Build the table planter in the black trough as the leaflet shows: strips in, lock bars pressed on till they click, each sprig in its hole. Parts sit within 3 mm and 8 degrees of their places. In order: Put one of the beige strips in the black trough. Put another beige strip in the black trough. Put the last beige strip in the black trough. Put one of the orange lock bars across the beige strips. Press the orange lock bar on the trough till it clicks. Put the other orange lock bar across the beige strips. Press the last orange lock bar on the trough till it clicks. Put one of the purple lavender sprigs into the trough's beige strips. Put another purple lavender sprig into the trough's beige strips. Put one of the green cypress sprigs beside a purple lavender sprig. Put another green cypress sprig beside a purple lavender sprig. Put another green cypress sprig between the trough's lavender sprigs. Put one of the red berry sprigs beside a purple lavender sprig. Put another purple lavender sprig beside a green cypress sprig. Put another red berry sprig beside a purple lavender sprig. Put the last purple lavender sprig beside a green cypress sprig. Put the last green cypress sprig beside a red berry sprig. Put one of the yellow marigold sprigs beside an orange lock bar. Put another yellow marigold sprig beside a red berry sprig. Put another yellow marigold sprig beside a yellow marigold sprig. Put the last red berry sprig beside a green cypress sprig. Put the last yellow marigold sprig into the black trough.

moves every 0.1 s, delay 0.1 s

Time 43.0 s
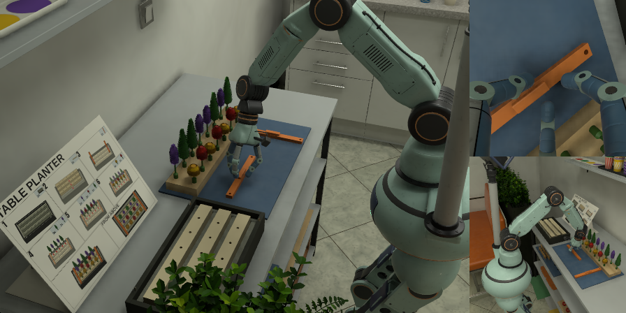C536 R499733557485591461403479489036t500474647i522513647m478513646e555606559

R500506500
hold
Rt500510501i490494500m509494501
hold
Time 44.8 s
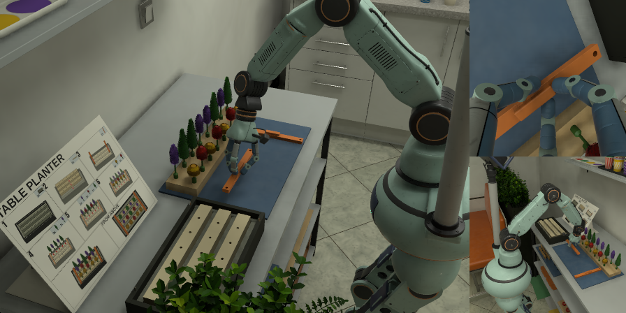C536 R496724549485591461403479489018t500482646i513507646m484510647e558600553

R484475453
R485475453
R485475453
R485477455500501500500
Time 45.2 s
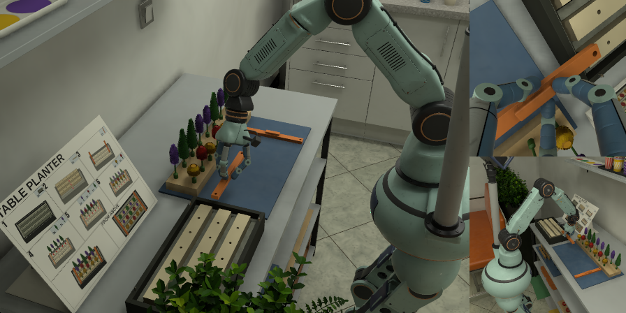C536 R490715531485591461403479489018t500482646i513507646m484510647e560595542

R490485464501506497500
R496494474503511493500
R498501482504514491500
R500505487505515491500
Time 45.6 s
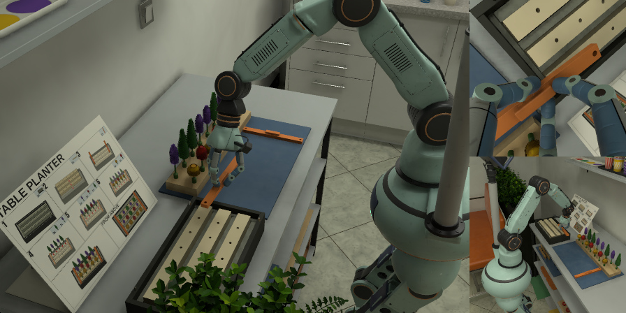C536 R485707514486592464402483495018t500482646i513507646m484510647e561593533

R501506489505516493500
R501505489506517494500m505494497
R500504489506517494500
R498504489506517496500
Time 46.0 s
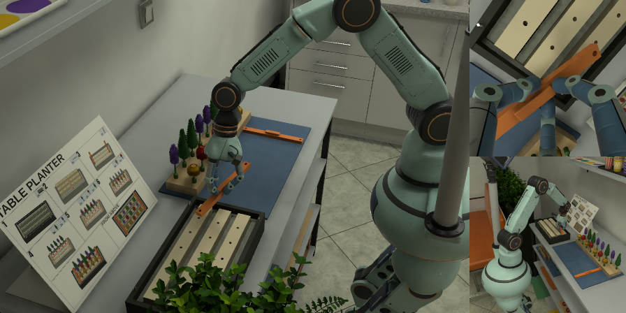C536 R485709507491596475402496520018t500482646i513507646m484510647e560594528

R497503489507518497500
R497502489507518498500
R496502488506518500500
R495501488505518501500
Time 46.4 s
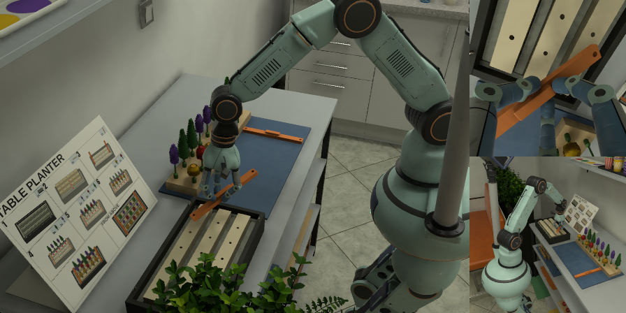C536 R484710503491599488411497545018t500482646i513507646m484509647e559595523

R494500487505519502500i499499500m506494497
R493499486505519504500
R493498485504518505500
R493498485503518505500
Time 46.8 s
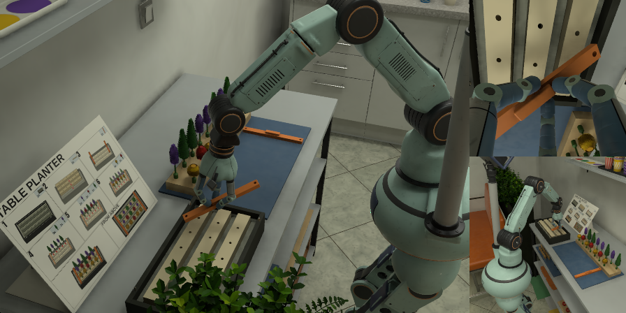C536 R482711498487599497424492565018t500482646i513507646m484509647e558596517

R492497484502518506500t500506498i498499499m506494496
R492497483502518507500t500505498i499500499
R492496482501517508500m505494497
R492495481500517509500t500506498i498499499m506494497
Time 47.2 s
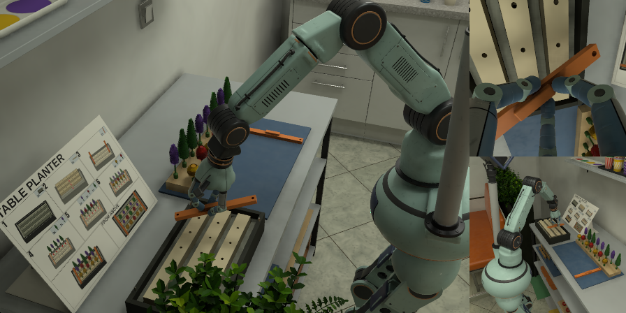C536 R478709491478597507448482584018t500482646i513507646m484509646e558597512

R491494480499516510500t500506497m507493496
R491494479498516510500t499507497i497498499m508493496
R491495475497515510500
R490497471496514510500
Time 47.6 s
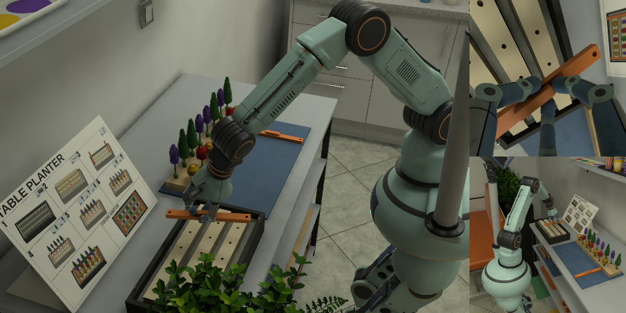C536 R474707482468594513473478594018t500482646i513507646m484509646e559599506

R489501467498508506500
R488505464499503502500
R487508463t499505498i499499499m506493496
R487509463t500504498m505494497
